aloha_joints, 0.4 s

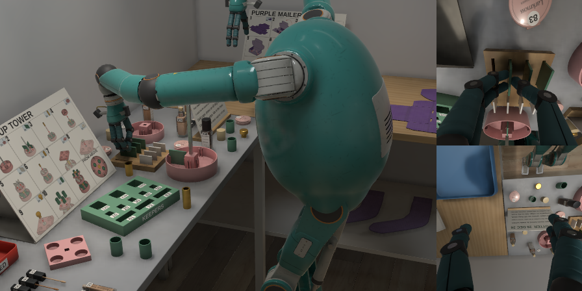R joints 91 100 -52 123 116 -101 -40, 334 -332 310, 0 -1 -100, 0 100 -1, 126, tips 0 -75 146, 12 74 147, -12 74 147. L joints 88 26 -68 48 -94 93 -52, 567 99 54, -17 0 -98, -1 -100 0, 2, tips 0 11 146, 12 -8 147, -12 -8 147. Torso joints 468. Base. Camera -414 1702 914, 35 -84 -42, -93 -37 -4
[1.536, 0.462, -1.191, 0.843, -1.636, 1.614, -0.900, 0.01, 0.000, 0.011, 0.146, 0.012, -0.008, 0.147, -0.012, -0.008, 0.147, 1.585, 1.747, -0.910, 2.145, 2.028, -1.766, -0.706, 1.00, 0.000, -0.075, 0.146, 0.012, 0.074, 0.147, -0.012, 0.074, 0.147, 0.468, 0.000, 0.000, 0.000]

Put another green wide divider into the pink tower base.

[1.539, 0.465, -1.190, 0.848, -1.634, 1.619, -0.897, 0.00, 0.000, -0.014, 0.130, 0.012, 0.011, 0.136, -0.012, 0.011, 0.137, 1.585, 1.748, -0.910, 2.145, 2.028, -1.766, -0.707, 1.00, 0.000, -0.075, 0.146, 0.012, 0.074, 0.147, -0.012, 0.074, 0.147, 0.468, 0.000, 0.000, 0.000]
